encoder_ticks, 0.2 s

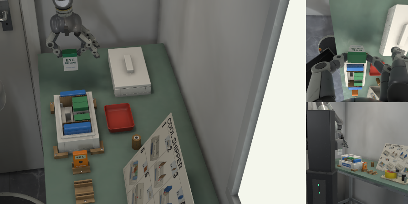R joints -55 35 -53 123 31 48 -6, 503 73 196, 3 -1 -100, 84 -55 3, 49, tips 0 -38 175, 30 104 172, 0 34 178, -30 99 174. Torso joints 872. Base. Camera -331 -1225 1394, 51 51 -69, 74 -67 4
1422,2449,1442,3446,2398,2591,1975,49,0,-38,175,30,104,172,0,34,178,-30,99,174,872,0,0,2048

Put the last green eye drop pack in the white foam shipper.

1454,2405,1423,3494,2372,2573,1928,34,0,-29,174,30,102,174,0,23,175,-30,95,176,872,0,0,2048
